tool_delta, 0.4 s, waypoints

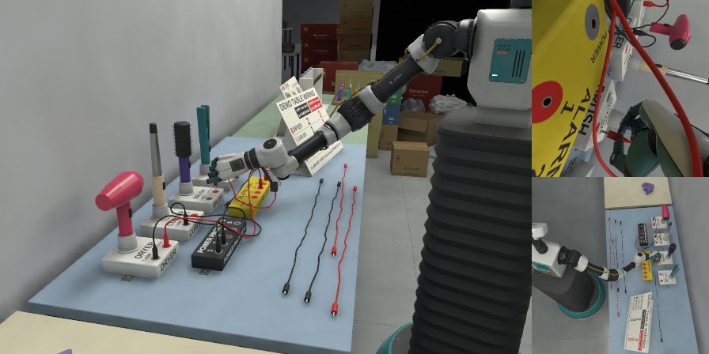R -171 502 1359, -65 46 60, -69 -3 -73, 1, tips 18 35 106, 20 56 108, 6 45 63, -10 43 56, -22 42 51. Base. Camera 1379, 0 34 94, 100 0 0

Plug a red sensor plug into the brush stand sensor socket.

R509500504500502501499t501507496i500492495m500500500r500500500l501500500 B500500500
